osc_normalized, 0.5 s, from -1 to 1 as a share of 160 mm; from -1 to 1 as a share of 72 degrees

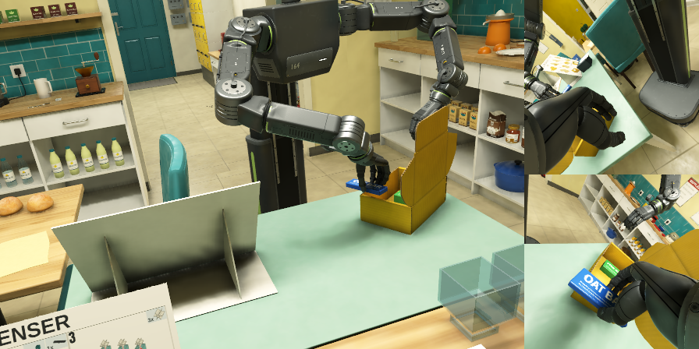R 484 -136 133, -2 2 -100, -13 99 2, 31, tips 13 16 104, 17 60 106, 3 60 106, -11 59 103, -23 55 92. L 386 229 147, 0 2 -100, 33 94 2, 28, tips 13 -19 104, 17 -59 105, 4 -60 105, -10 -60 102, -23 -62 91. Base. Camera 1196 -939 636, -77 51 -39, 58 80 -11

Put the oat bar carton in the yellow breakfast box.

[0.023, 0.552, -0.158, -0.005, 0.002, 0.042, 0.61, 0.000, 0.000, 0.000, 0.000, 0.000, 0.000, 0.000, 0.000, 0.000, 0.000, 0.000, 0.000, 0.000, 0.000, 0.000, 0.000, 0.004, -0.001, 0.000, 0.000, 0.000, 0.30, 0.000, 0.000, 0.000, 0.000, 0.000, 0.000, 0.000, 0.000, 0.000, 0.000, 0.000, 0.000, 0.000, 0.000, 0.000, 0.000, 0.000, 0.000]
